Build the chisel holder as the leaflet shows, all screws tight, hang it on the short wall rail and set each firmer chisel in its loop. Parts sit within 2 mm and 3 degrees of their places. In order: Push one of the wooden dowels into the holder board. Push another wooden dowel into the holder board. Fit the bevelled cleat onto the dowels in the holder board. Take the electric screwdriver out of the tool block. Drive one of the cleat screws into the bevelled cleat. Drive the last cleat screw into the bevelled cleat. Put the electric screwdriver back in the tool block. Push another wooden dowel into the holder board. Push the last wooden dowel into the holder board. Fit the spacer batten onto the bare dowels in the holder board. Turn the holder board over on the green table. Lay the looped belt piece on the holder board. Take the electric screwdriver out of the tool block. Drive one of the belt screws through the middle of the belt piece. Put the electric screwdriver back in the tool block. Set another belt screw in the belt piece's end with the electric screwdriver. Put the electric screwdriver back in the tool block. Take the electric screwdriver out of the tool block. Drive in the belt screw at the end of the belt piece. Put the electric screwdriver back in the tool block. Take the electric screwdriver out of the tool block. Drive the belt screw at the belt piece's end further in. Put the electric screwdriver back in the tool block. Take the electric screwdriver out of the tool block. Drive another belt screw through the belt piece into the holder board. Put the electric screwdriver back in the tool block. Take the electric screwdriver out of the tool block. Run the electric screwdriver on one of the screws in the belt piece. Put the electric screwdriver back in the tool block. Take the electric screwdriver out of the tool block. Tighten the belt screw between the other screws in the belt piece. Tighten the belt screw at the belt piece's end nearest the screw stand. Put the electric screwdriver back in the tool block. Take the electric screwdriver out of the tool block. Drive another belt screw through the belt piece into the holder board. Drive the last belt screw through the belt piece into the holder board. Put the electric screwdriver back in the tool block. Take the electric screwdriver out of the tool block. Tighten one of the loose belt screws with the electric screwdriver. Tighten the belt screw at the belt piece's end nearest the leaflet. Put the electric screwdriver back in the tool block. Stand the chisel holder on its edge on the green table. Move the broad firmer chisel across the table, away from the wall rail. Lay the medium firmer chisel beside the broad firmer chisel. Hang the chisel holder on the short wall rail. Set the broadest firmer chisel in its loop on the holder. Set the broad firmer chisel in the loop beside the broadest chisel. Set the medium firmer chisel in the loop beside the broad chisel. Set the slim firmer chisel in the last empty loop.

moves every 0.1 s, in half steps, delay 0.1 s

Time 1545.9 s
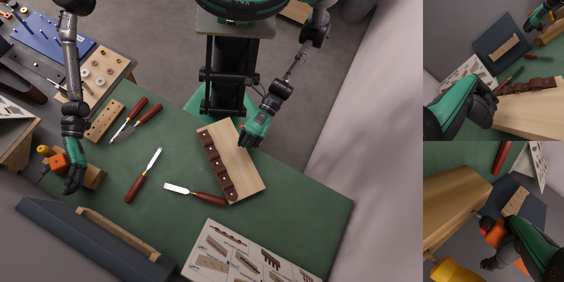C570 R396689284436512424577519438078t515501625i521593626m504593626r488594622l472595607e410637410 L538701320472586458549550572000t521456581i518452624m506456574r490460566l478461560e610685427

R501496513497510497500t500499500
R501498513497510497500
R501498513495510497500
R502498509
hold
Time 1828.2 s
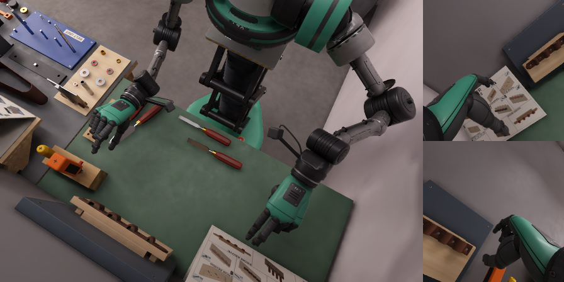C570 R439658302457546422478411460037t515512624i515582625m506544574r490540566l479539560e470693426 L541650257479593468552538577096t515512623i524394624m506394625r490460567l479460560e632647330

R500470500e555464492 L500470498e490476508
Re553474492 Le492486506
hold
hold
hold
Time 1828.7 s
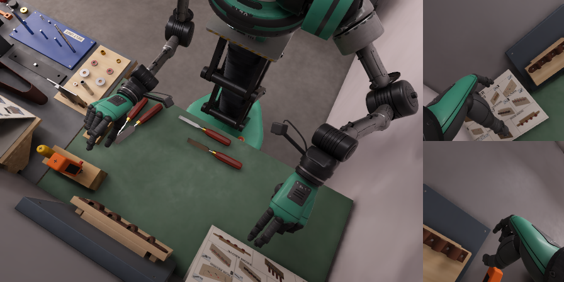C570 R439652302457546422478411460037t515512624i515582625m506544574r490540566l479539560e482686425 L541644257479593469552538577096t515512623i524394624m506394625r490460567l479460560e631643331

hold
hold
B501497493
B503491479
B506483461
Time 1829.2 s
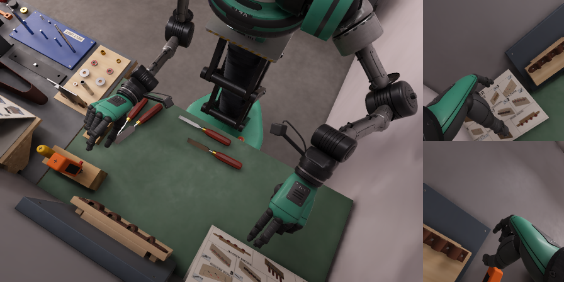C570 R438652302456546423477411460037t515512624i515582625m506544574r490540566l479539560e481686425 L540644257479593469552538576096t515512623i524394624m506394625r490460567l479460560e630643331

B509477447
L487498503500500498500 B510473439
B510473439
B509477446
B507483460
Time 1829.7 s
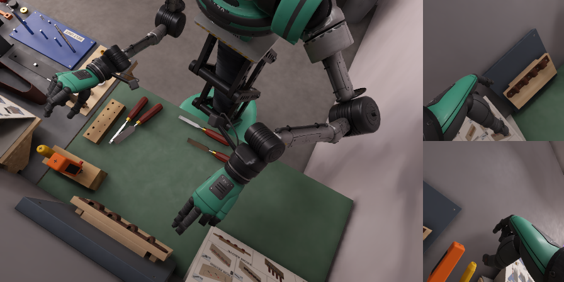C570 R406653326443546432470411465037t515512624i515582625m506544574r490540566l479539560e472686439 L497644263474593473566537566096t515512623i524394624m506394625r490460567l479460560e600643319

B503491478
hold
hold
hold
R498500500
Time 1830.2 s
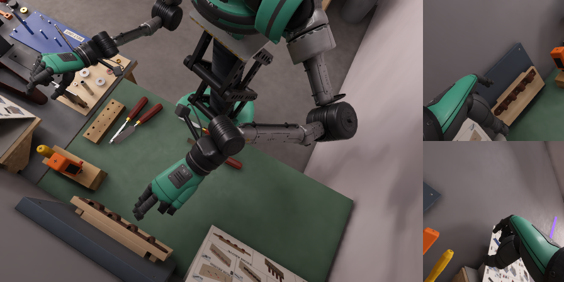C570 R396652338438546436468411467037t515512624i515582625m506544574r490540566l479539560e469686445 L482644268472593475570538560096t515512623i524394624m506394625r490460567l479460560e588643315

hold
hold
hold
hold
L493520531499514496500t500492501i500504501m500504500
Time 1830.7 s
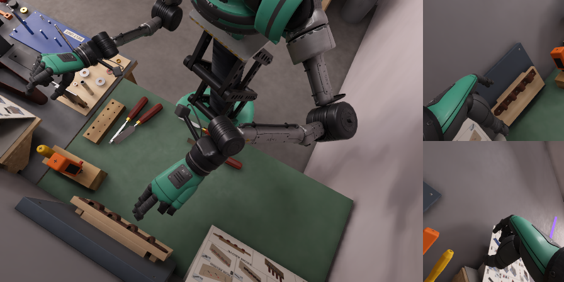C570 R395653337438546437468411467037t515512624i515582625m506544574r490540566l479539560e469686445 L482644268472593475570537560096t515512623i524394624m506394625r490460567l479460560e588643315

L483540564496530493500t500486501i500509501m500510500
L478550579494536490500t500485501i500512501m500512500
L478548579494536490500t500487500i500511500m500512500
L480548579496538489500t500487500i500511500m500512500
L480550577496538489500t500486500i500510500m500512500
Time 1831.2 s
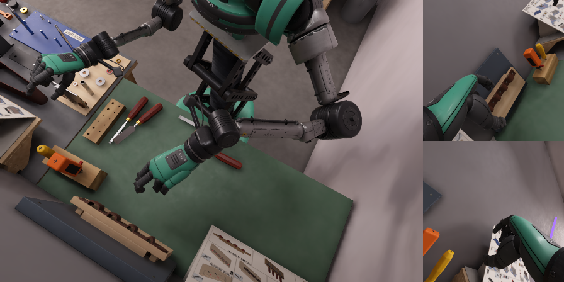C570 R395652337438546437468411467037t515512624i515582625m506544574r490540566l479539560e469686445 L478653282472594478584535541073t515495624i523408626m506406625r490460567l479460560e591644317

L480550576496536491500t500493500i500511500m500512500
L478548577496536491500t500496500i500510500m500510500
L480548579496536491500t500498500i500504500m500505500
L478548579496538491500i500501500r500500499
L478550577496538491500t501488498i500506499m500506498r500500497l500500498
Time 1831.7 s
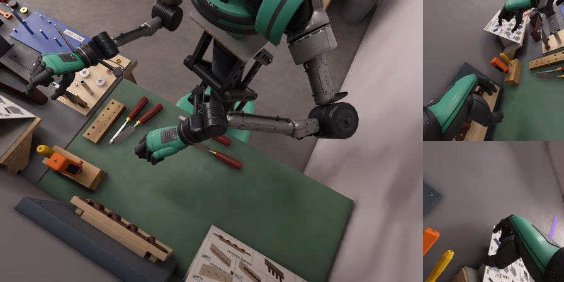C570 R395652337438546437468411467037t515512624i515582625m506544574r490540566l479539560e469686445 L473666303475595483596527510045t515483624i523423626m506423625r490460567l479460560e590647318

L478550577496536491500t500499500i500502500m500501500r499500500l500501500
L478550577496536489500r500500501
L479548575494536488500l500500501
L479546575494536490500
L480548577496536491500
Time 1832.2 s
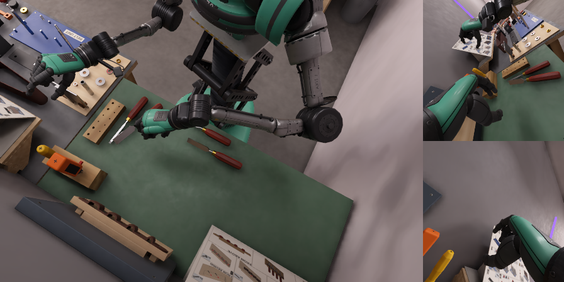C570 R395652337438546437468411467037t515512624i515582625m506544574r490540566l479539560e469686445 L468680323479597486596518476041t515481624i523425626m506425625r490460566l479461560e583653319

L480550579496536491500
L478550579496536491500
L476548579496536491500
L478546579496536491500
L478548579494536490500
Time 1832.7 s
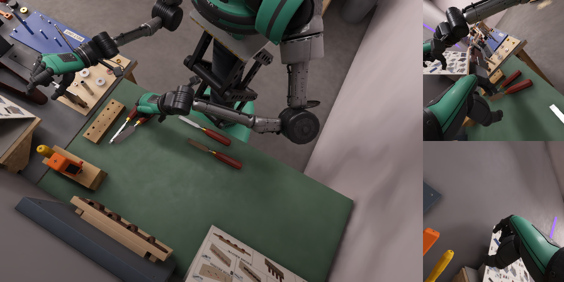C570 R395652337438546437468411467037t515512624i515582625m506544574r490540566l479539560e469686445 L462693343483598488584508446042t515481624i523425626m506425625r490460566l479461560e571660321

L479550573496534491500
L482558553497526493500
L487562530499516496500
L495542513
L499516504500502500500
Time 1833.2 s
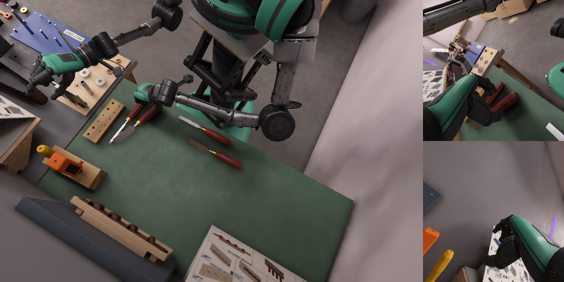C570 R395652337438546437468411467037t515512624i515582625m506544574r490540566l479539560e469686445 L457707359487599489567500426042t515481624i523425626m506425625r490460566l479461560e559666326

L500500500
hold
hold
hold
L498532501500496500500
L495562505500492500500
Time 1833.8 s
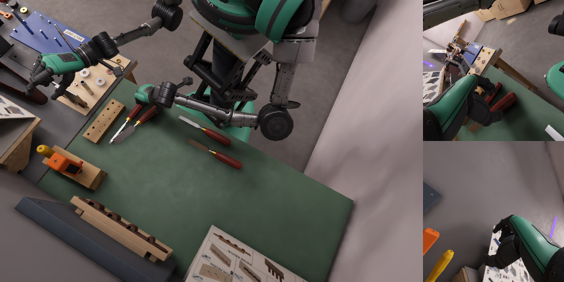C570 R395652337438546437468411467037t515512624i515582625m506544574r490540566l479539560e469686445 L457710360487599489567500425042t515481624i523425626m506425625r490460566l479461560e558666326

L497564505
L498544501
L500522498
L500508498
L500500500500498500500
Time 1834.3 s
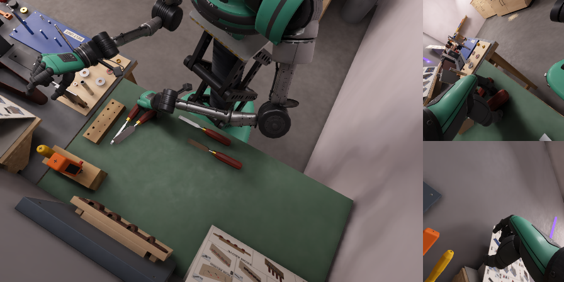C570 R395652337438546437468411467037t515512624i515582625m506544574r490540566l479539560e469686445 L456722360488599488569500428042t515481624i523425626m506425625r490460566l479461560e559670330

hold
hold
Lt500497500i500504500m500503500
Lt500494500i500506500m500505500
Li500506500m500505500
Lt500495500i500506500m500505500
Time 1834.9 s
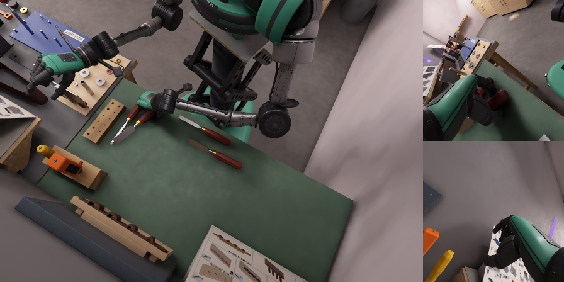C570 R395652337438546437468411467037t515512624i515582625m506544574r490540566l479539560e469686445 L456722360488599488570500428036t515479624i523428626m506427625r490460566l479461560e559670330

Lt500496500i500506500m500505500
Lt500496500i500507500m500505500
Lt500496500i500507500m500505500
Lt500501500i500502499m500506500
Lt501490498i499506498m500504498r500500499l500500499
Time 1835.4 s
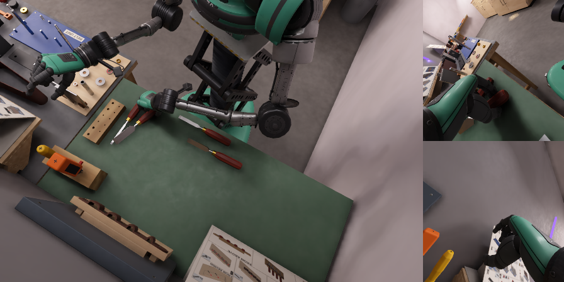C570 R395652337438546437468411467037t515512624i515582625m506544574r490540566l479539560e469686445 L456722360488599488570500428024t515474625i524435626m506434626r490460566l479461560e559670330

Lt502480494i499510497m499507496r500500497l500500497
Lt503471490i498513496m499510495l501500497
Lt503473491r500500497
Li498514495m500512495r500500497l501499498
Ll500500498
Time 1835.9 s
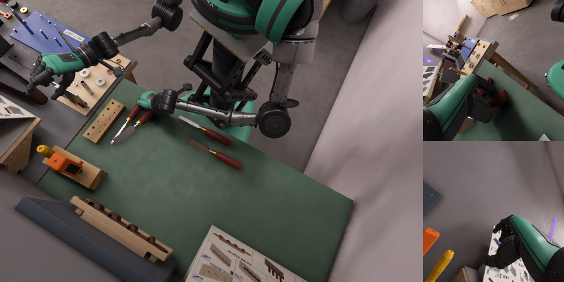C570 R395652337438546437468411467037t515512624i515582625m506544574r490540566l479539560e469686445 L456722360488599488570500428021t515472624i523436626m506436625r491460563l479461556e559670330

Lr500500497l500500498
L500498500l500500498
L500490500r499500497l500499498
L500478500
L498460500
